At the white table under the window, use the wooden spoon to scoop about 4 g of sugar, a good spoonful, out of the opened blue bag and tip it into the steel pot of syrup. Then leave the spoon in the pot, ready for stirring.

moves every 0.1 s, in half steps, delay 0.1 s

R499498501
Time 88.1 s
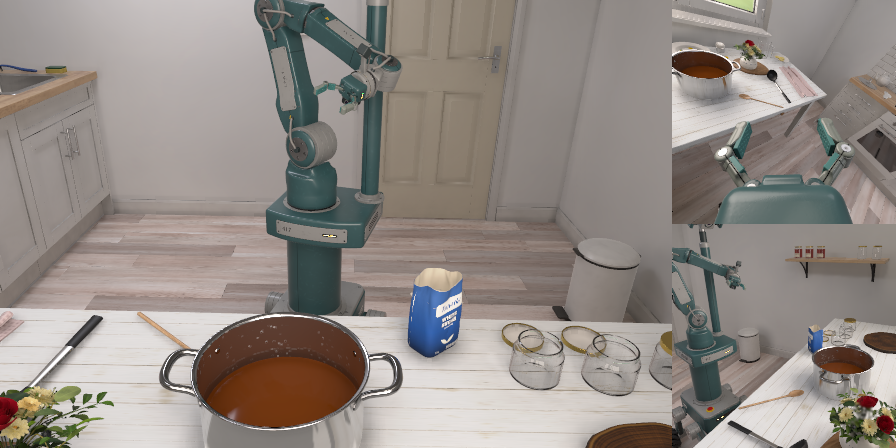C525 R497565549433519428428463558070

B503503500
B512510500
B523519500
B533528500
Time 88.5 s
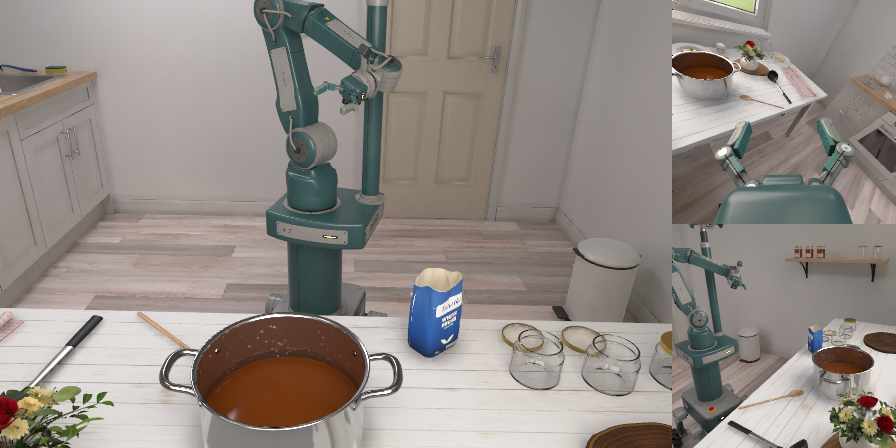C525 R498564544433519428427463558070

B540534500
B544537501
B545537501
B543535500
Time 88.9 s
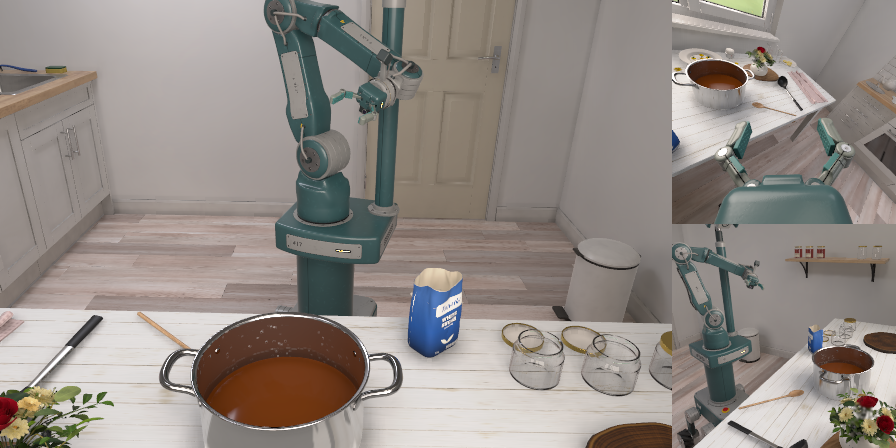C525 R509565521433519428427463558070

B538530500
B530524500
B520516500
B508507500
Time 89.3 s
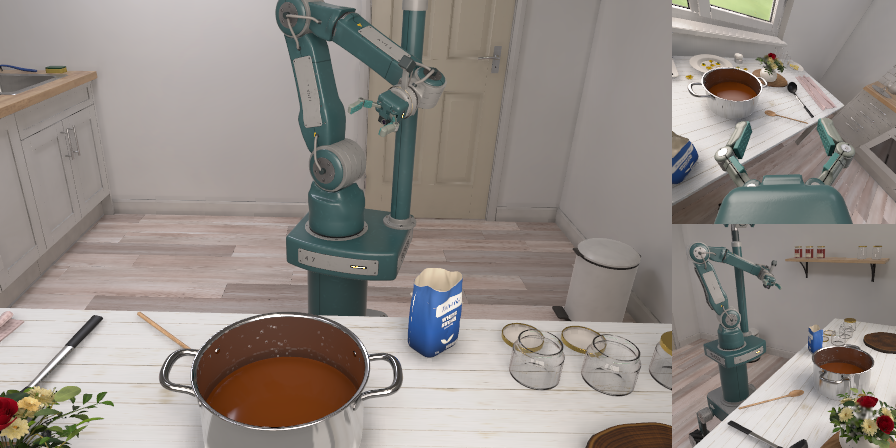C525 R517565504433519428428462558070

hold
hold
hold
hold
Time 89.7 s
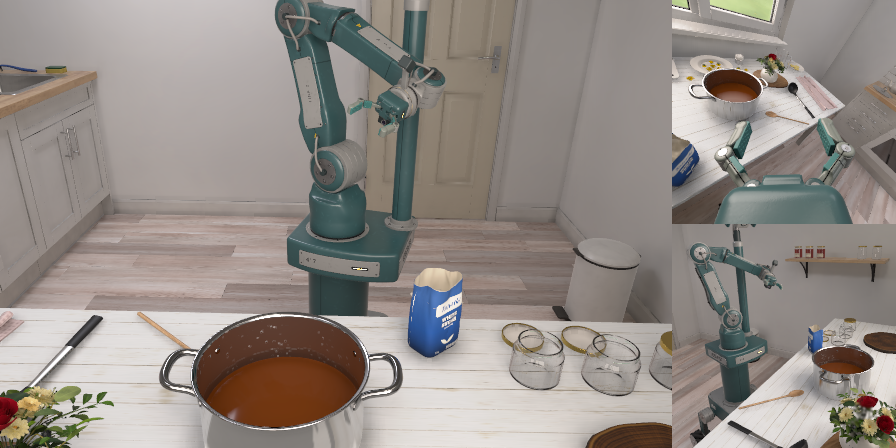C525 R515565505433519428427463558070

hold
hold
hold
hold
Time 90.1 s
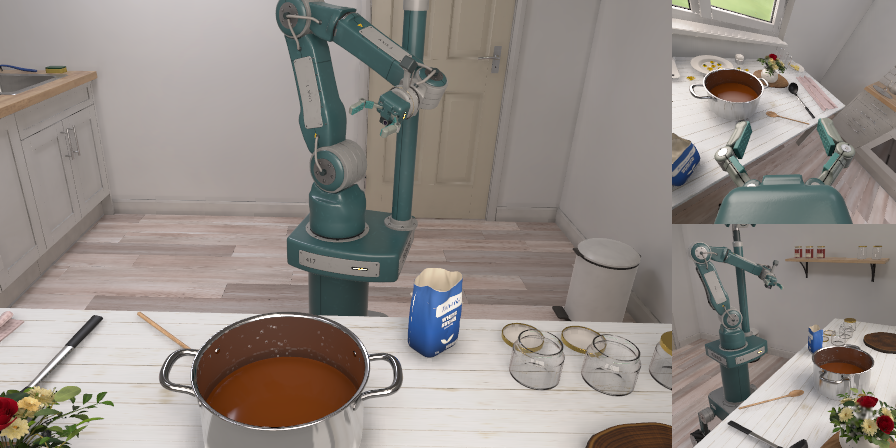C525 R516565504433519428427463558070

hold
R481512493512516495500
R461526484523534487500
R449538476532548479500
R442546474536556474500
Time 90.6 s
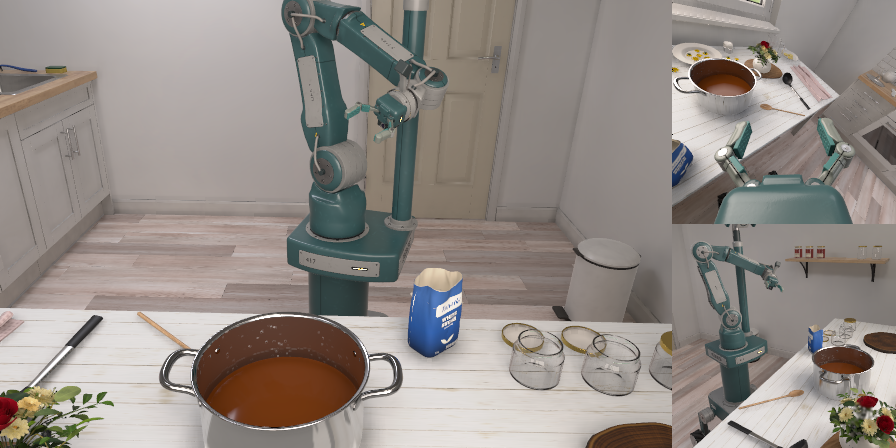C525 R511569502424531443435460565070

R441550475536558468500
R439552477532558464500
R439552474527558458500
R439552474522558456500
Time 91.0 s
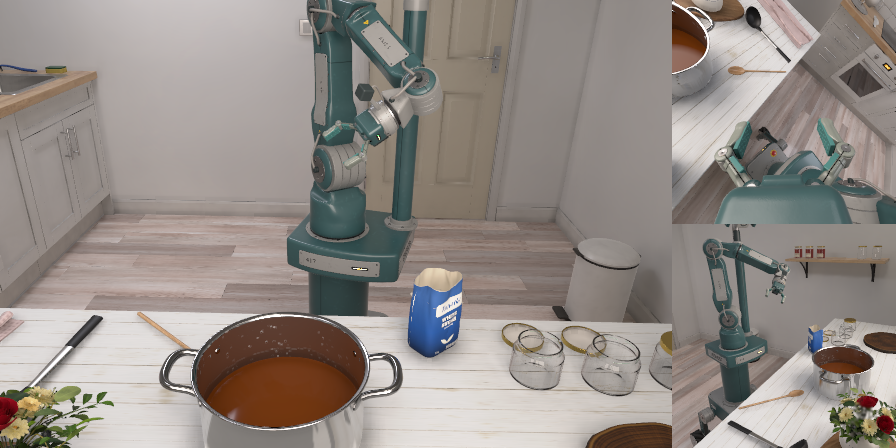C525 R498580496421560490456455578070

R437552471517558453500
R433552466510556451500
R427550463503556449500
R420550461499556450500
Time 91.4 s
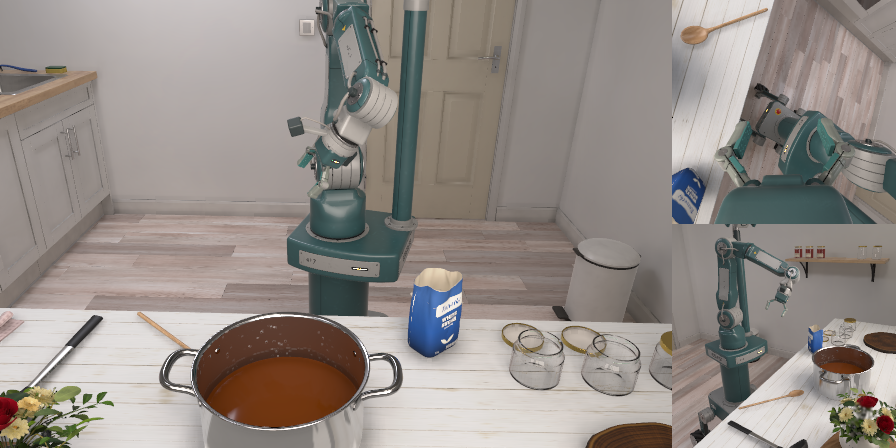C525 R485592489451583526476458588070

R410550459491556451500
R402548459484556455500
R393546464480554459500
R387544469475550463500
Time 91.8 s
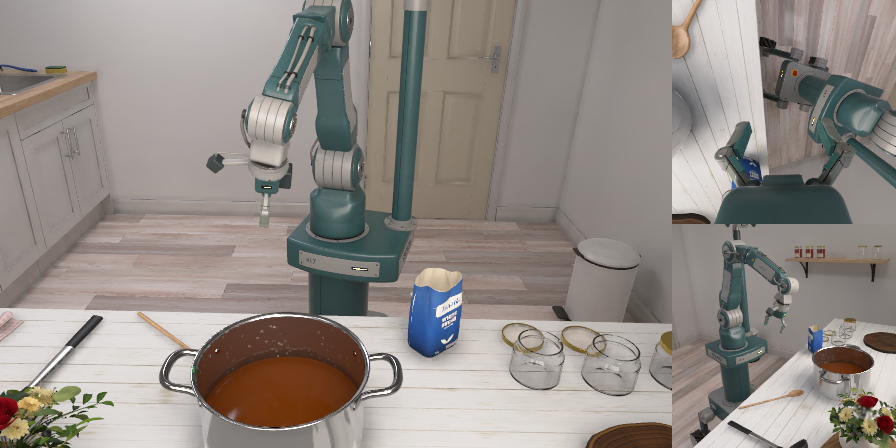C525 R465604479498595530503470595070

R385540476475548469500
R382538485473546473462
R381540493473542479500
R382542500473542481500
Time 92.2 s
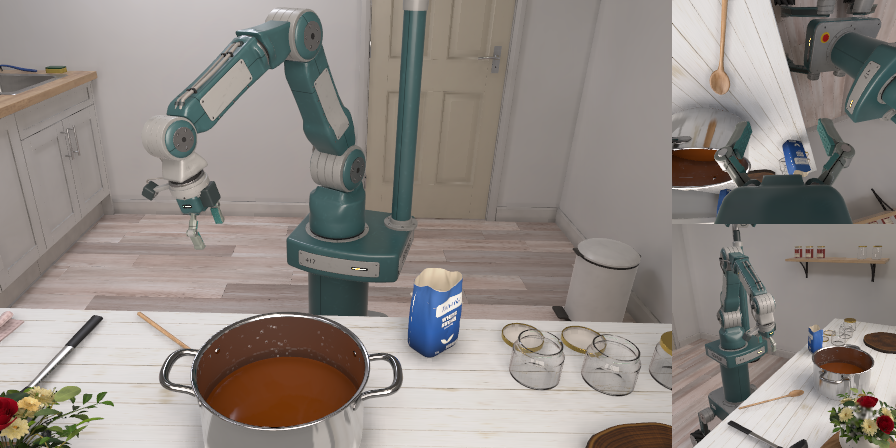C525 R439613474528596507532484593068

R385546509474540486500
R389552516475538490500
R403566520478534493500
R424578520483528496500
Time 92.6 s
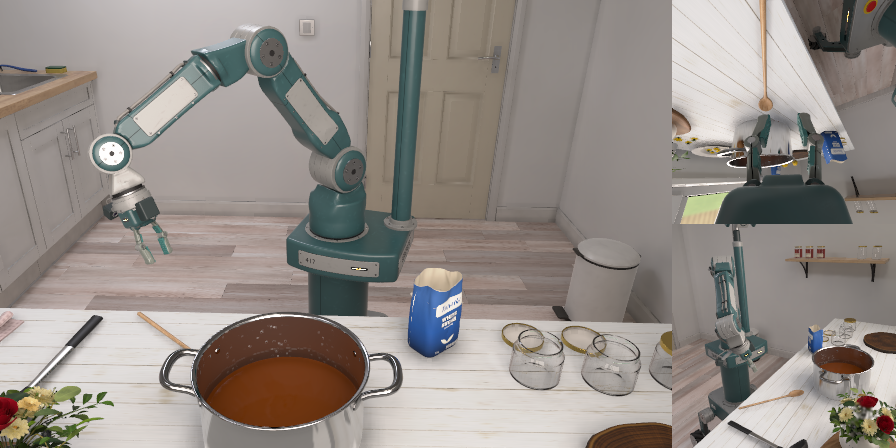C525 R414625476536591479557496582032

R462578512492516500500
R497568505
R510540502500500503500
hold
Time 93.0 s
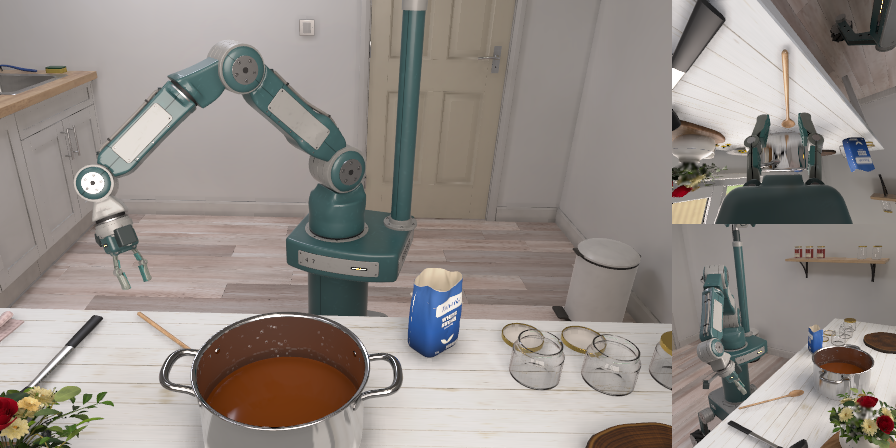C525 R406641478535589470566499575032

hold
hold
hold
hold
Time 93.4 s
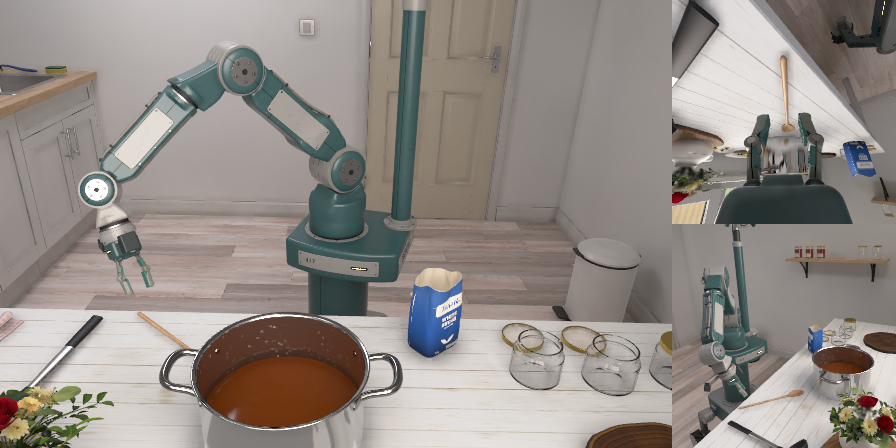C525 R406641478534589470566500576032

R504496502
R504494502
R504494502
hold
hold
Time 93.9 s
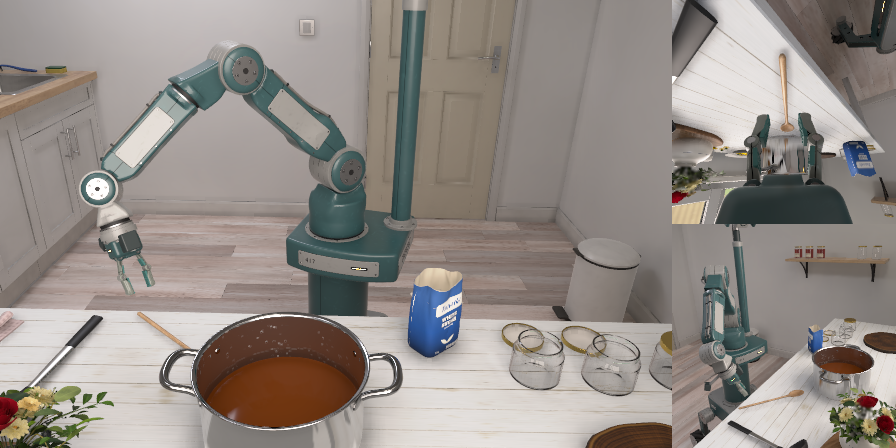C525 R407641478534589470565500576032

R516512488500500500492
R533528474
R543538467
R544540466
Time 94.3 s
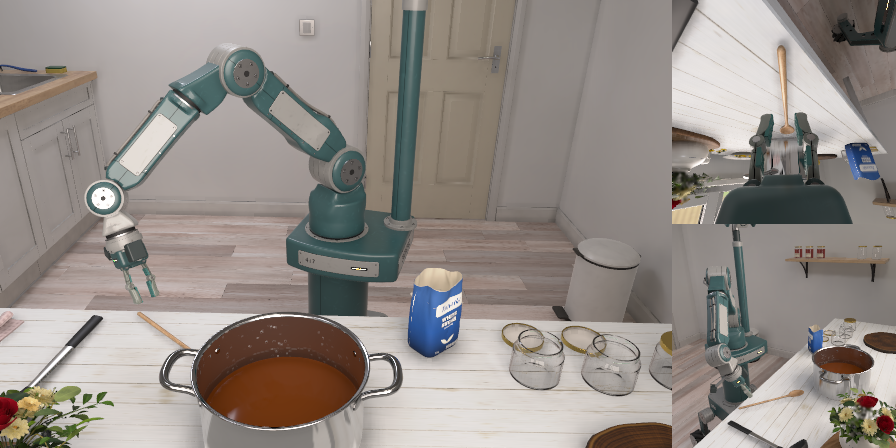C525 R412647473534589471565500576024

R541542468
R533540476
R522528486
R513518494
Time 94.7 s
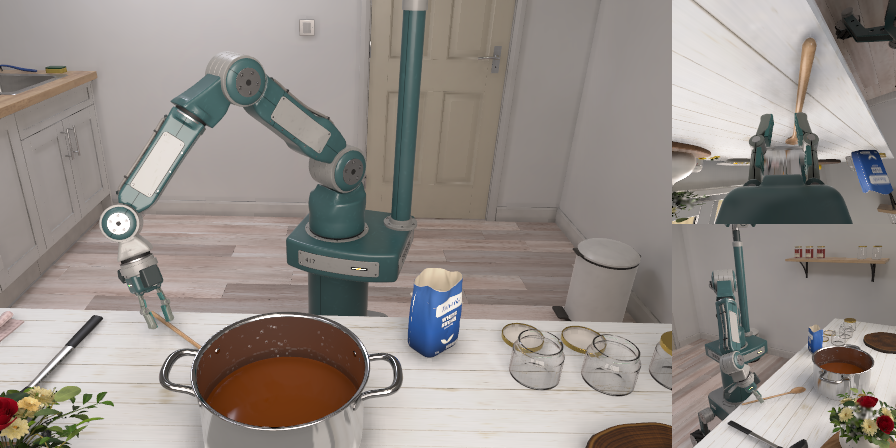C525 R419655468534589471565500576024

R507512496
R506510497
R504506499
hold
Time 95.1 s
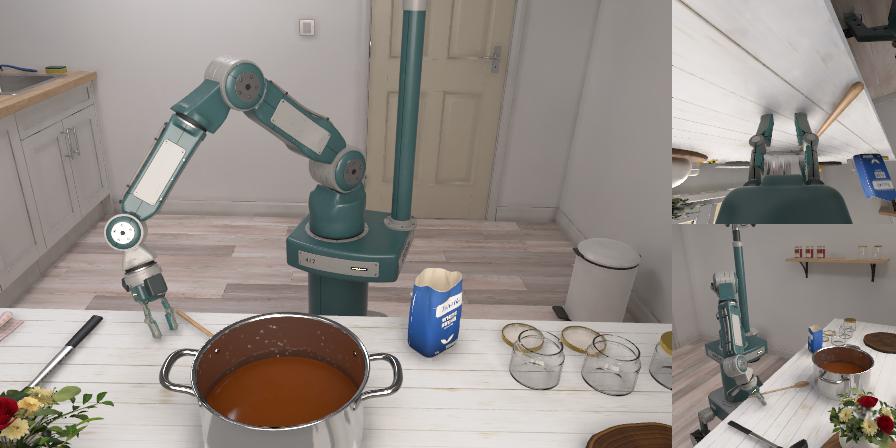C525 R420658467534589470565500576024

hold
R503474500
R508450500
R528446507500502500500
R550462511
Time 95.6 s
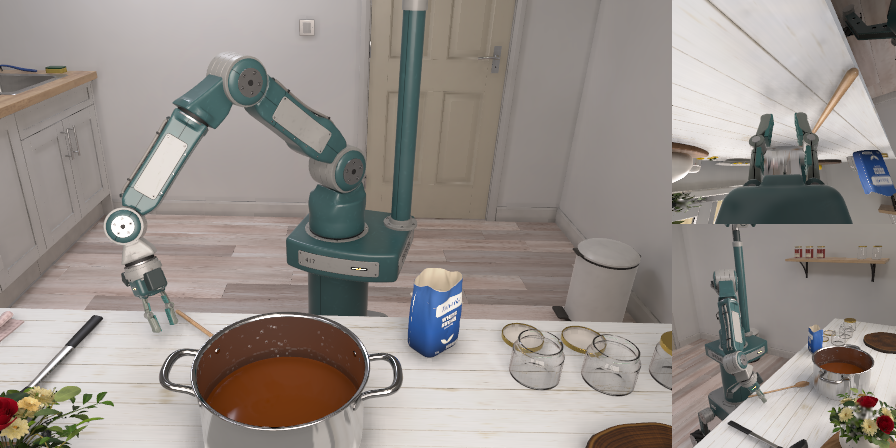C525 R422652467534589470566500575024

R562480512500502500500
R563496511500504500500
R553518509
R541534504
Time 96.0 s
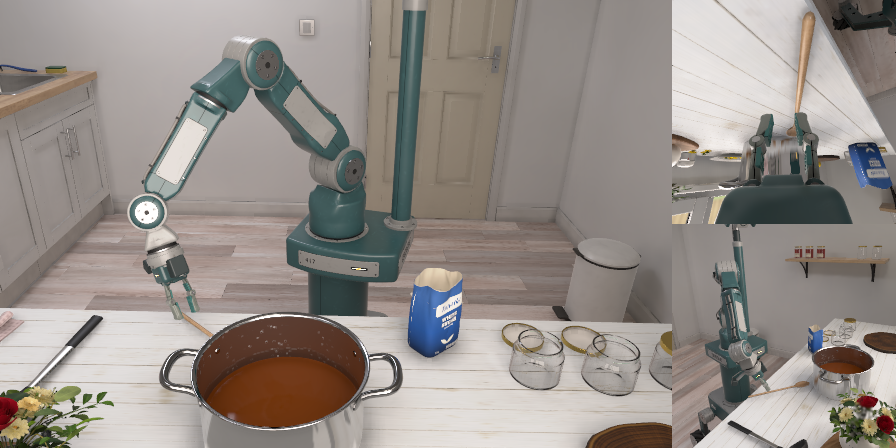C525 R435649469533589470568500574024

R525534501
R511524501
R503518500
R501514499
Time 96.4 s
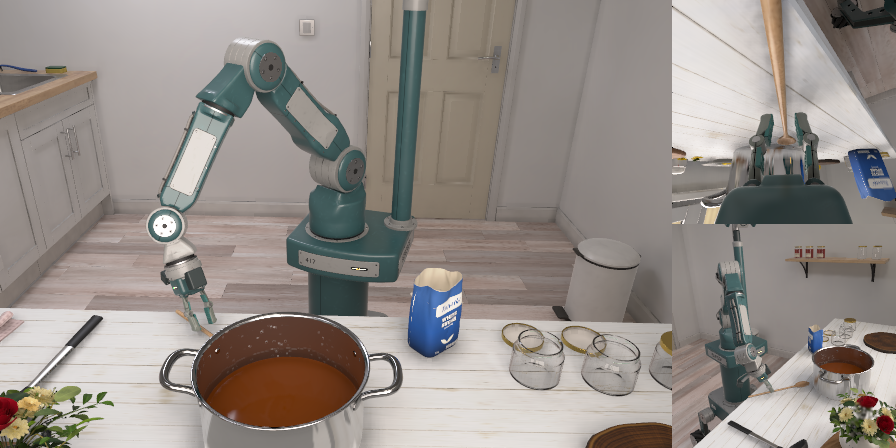C525 R439656469534589470568500574024

R500506500
hold
hold
R501498501
R501498501500500500476
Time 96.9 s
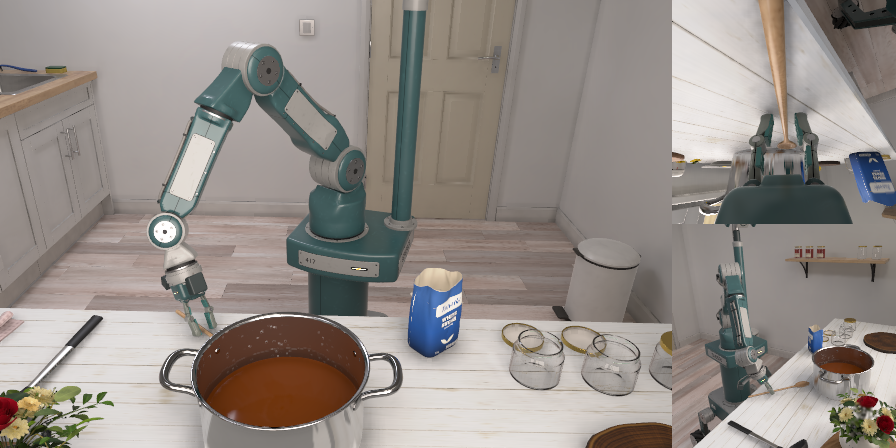C525 R439658469533589470567500574024

hold
hold
hold
hold
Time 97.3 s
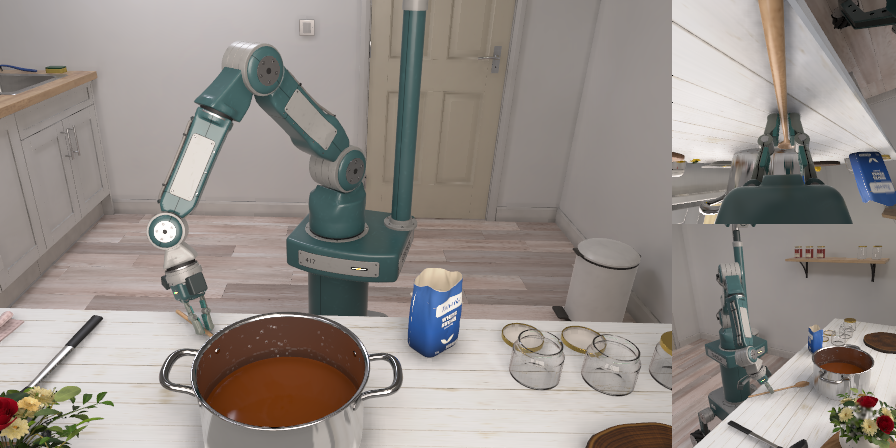C525 R439658469533589470567500574009

hold
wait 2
R498472507
R497444511
R495422515
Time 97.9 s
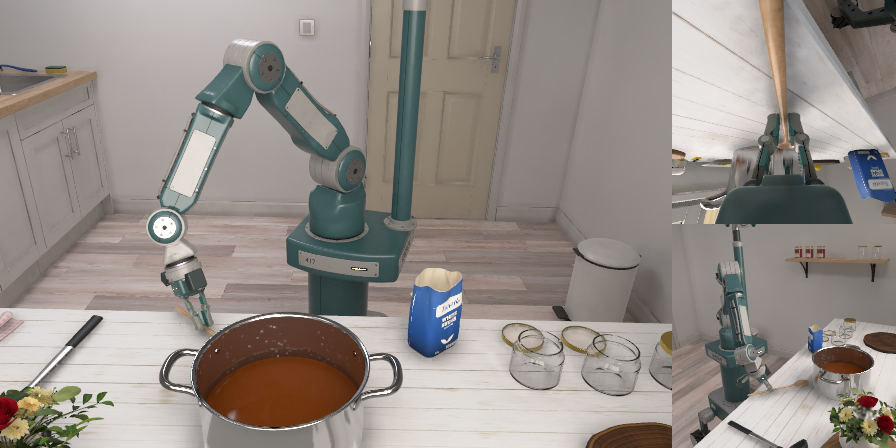C525 R439652470533589470568500574009

R496410517
R495402518
R498400518
R510402523500506500500
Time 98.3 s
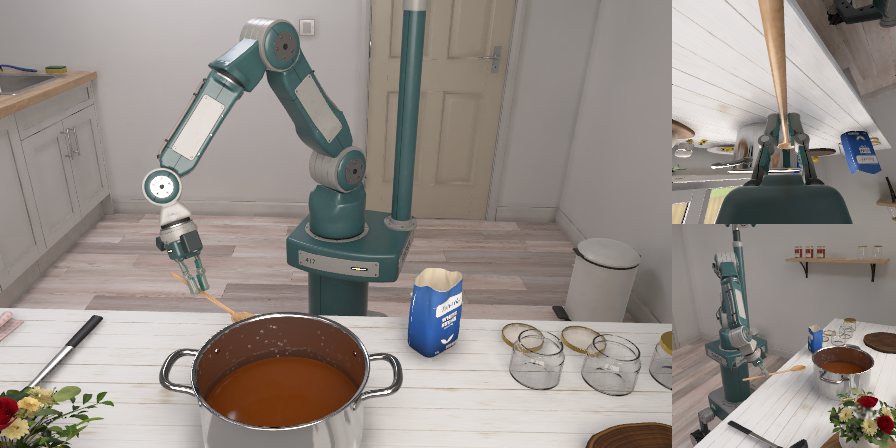C525 R438630474533589469568500573009

R527406530501512501500
R550418535504518504500
R571432541507524505500
R587444540507530505500
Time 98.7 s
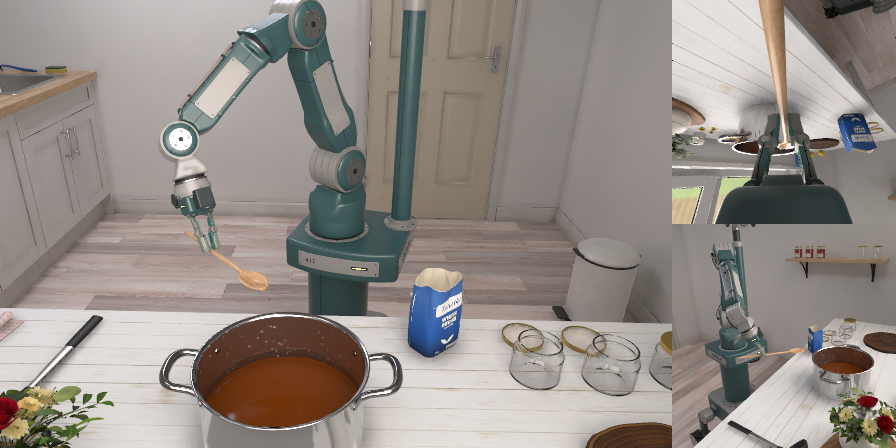C525 R448615481526591468577500564009

R596454538507532505500
R601464536510532505500
R604470533510532505500
R608474527510534502500
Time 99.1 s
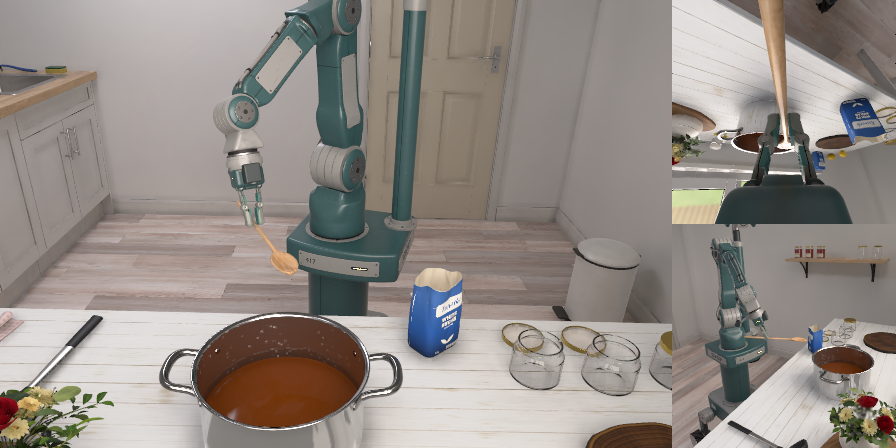C525 R470607489514594469590501543009

R611476522510534502500
R612480518510534502500
R614480514511534501500
R614480511511536498500
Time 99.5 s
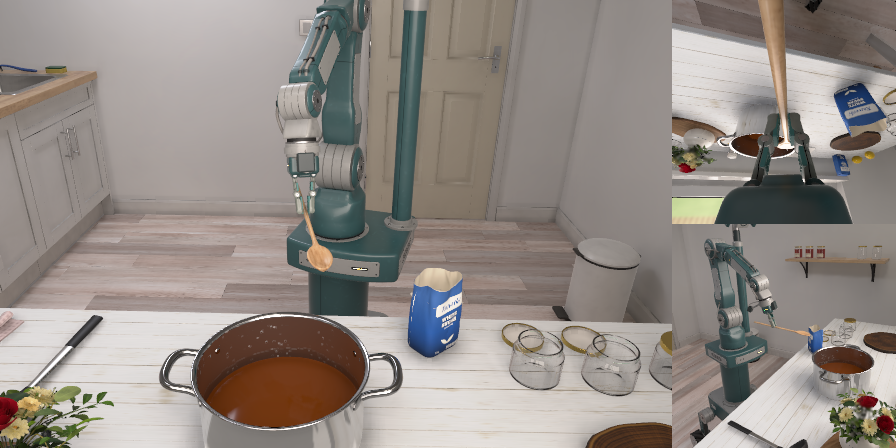C525 R494603493504596474598501517009

R616480507511536498500
R615480502511534498500
R613482498513532499500
R614482495513532496500
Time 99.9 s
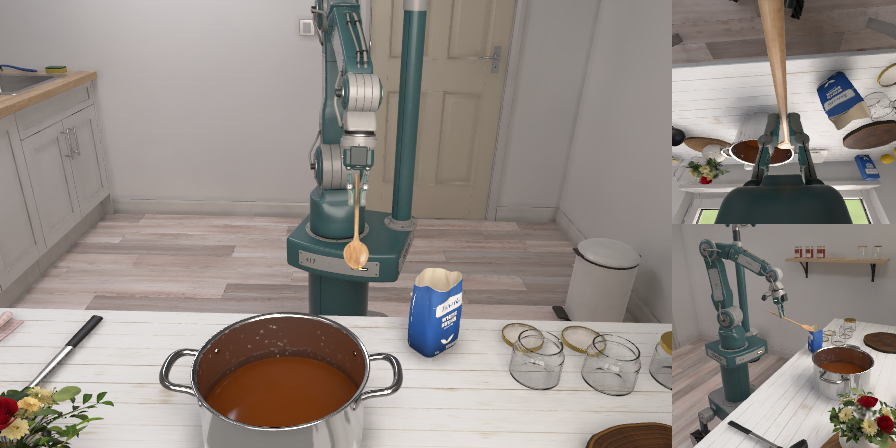C525 R519599494497598482600501491009

R614484492514534495500
R611484489514532495500
R608484486516530494500
R603484486517528492500
